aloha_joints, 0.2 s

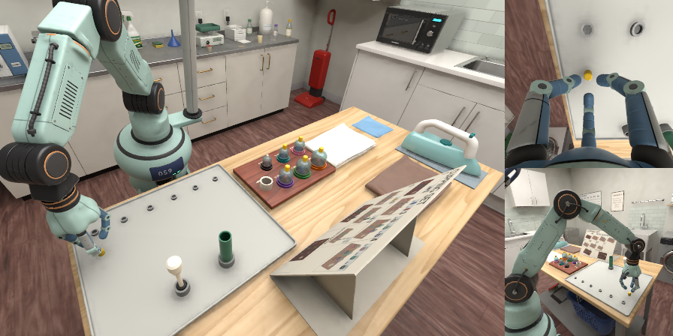R joints 36 24 96 8 53 -101, 392 -297 59, -1 1 -100, 50 87 0, 28, tips 0 -22 146, 19 11 146, -20 11 146. Torso joints 204. Base. Camera 872 -198 588, -60 47 -65, 60 80 4
[0.637, 0.412, 1.683, 0.138, 0.918, -1.762, 0.20, 0.000, -0.022, 0.146, 0.019, 0.011, 0.146, -0.020, 0.011, 0.146, 0.204, 0.000, 0.000, 0.000]

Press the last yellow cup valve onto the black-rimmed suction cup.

[0.634, 0.431, 1.698, 0.136, 0.877, -1.762, 0.20, 0.000, -0.022, 0.146, 0.020, 0.011, 0.146, -0.020, 0.011, 0.146, 0.204, 0.000, 0.000, 0.000]
